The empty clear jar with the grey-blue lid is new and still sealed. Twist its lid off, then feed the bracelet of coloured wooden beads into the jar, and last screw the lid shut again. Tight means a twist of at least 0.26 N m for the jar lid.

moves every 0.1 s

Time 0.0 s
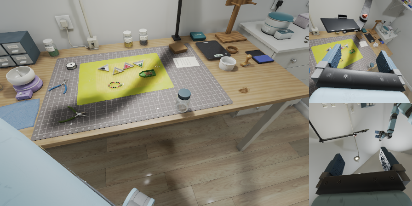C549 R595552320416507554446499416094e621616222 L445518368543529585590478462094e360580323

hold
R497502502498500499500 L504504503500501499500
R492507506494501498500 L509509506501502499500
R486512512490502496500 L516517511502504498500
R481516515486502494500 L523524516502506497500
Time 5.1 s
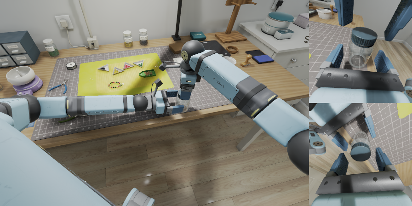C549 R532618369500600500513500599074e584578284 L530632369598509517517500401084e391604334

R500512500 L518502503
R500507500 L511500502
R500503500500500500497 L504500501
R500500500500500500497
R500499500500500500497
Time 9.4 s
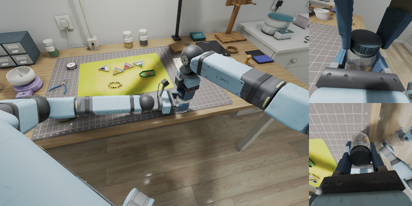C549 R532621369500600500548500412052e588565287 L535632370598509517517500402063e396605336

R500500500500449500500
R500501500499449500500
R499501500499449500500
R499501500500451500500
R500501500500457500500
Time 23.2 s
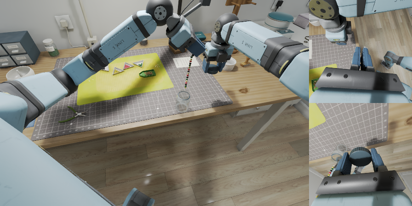C549 R561603388500600500599500511052e584550291 L539570369576564493491500400007e419592354

hold
hold
hold
hold
hold
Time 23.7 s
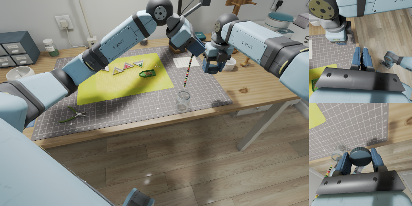C549 R561603388500600500599500511052e584550291 L539570369576564493491500400007e419592354

hold
L500504500
L500511500
L500521500
L500528500
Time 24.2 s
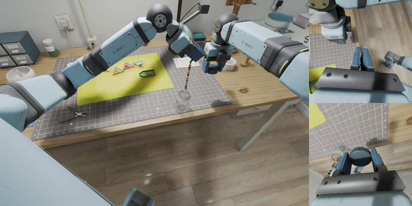C549 R561603388500600500599500511052e584550291 L539577369576564493491500400007e418594353

L500533500
L500534500
L499533500
L498532501
L498530501
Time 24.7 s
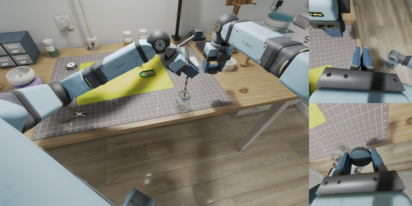C549 R561603388500600500599500511052e584550291 L538595369576564493491500400007e414600347

L497528500
L497527500
L497526500
L497524500
L497523500
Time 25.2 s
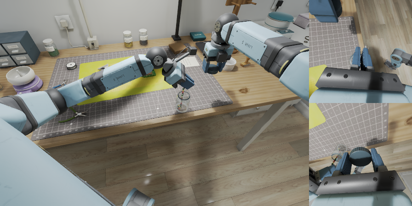C549 R561603388500600500599500511052e584550291 L537609369576564493491500400007e410605342

L498521500
L499519500
L500514500e501507494
L500510500
L500505500
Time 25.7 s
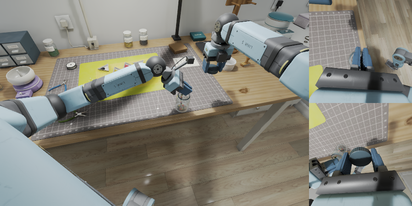C549 R561603388500600500599500511052e584550291 L536617369576564493491500400007e409608339

hold
hold
hold
L500500500500500500510
L500500500500500500507
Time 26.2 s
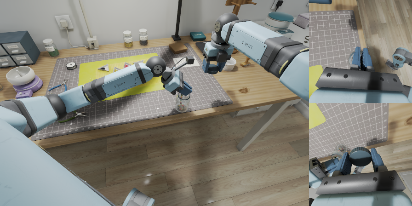C549 R561603388500600500599500511052e584550291 L537618369576564493491500400007e409608339

hold
hold
L500497500
L500493500
L496489499500499498517
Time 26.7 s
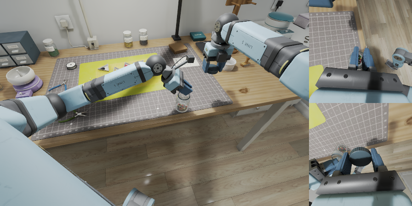C549 R561603388500600500599500511052e584550291 L536615369577564494491501400014e409608339

L488487498500497493500
L481490497500495489540
L476496496500495486500
L477502497501494485529
L481508498501494485500
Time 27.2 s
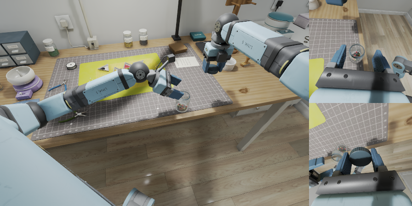C549 R561603388500600500599500511052e584550291 L526613367589545502501502400071e394609331

L486513498500494484511
L489516499500494484500
L493520500501494484509
L496522501501493485500
L497521500500494487504
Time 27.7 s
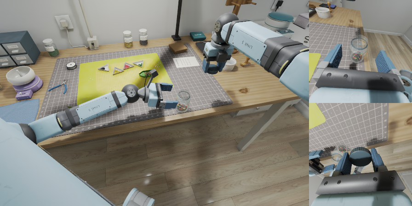C549 R561603388500600500599500511052e584550291 L521623367598517513514501401094e388618314

L498517500500495489500
L499510500501497493500
L499504500
hold
L500501500
hold
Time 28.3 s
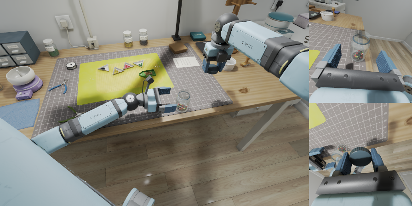C549 R561603388500600500599500511052e584550291 L520627367598509517517500401094e392626303

R496501497 L503503500
R487504492 L507507501
R477507486 L513510502499499500500
R468509480 L519511503
R463510476 L522509504500500500494
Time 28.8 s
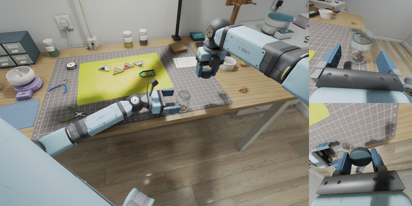C549 R552606382500600501599500511052e589551289 L526631368598509518518500402094e397628304

R460511474e506512497 L523505504
R462512475 L520502504500500500497
R465513478 L516502502
R474513483 L509501501
R486512492499499500500 L503500501
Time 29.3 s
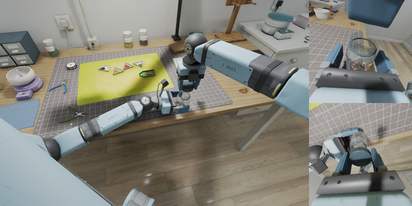C549 R533613370500600501599500511052e590557288 L535632370598509517517500402086e406630307

R496510498
hold
hold
hold
R500503500 L500500500500500500460
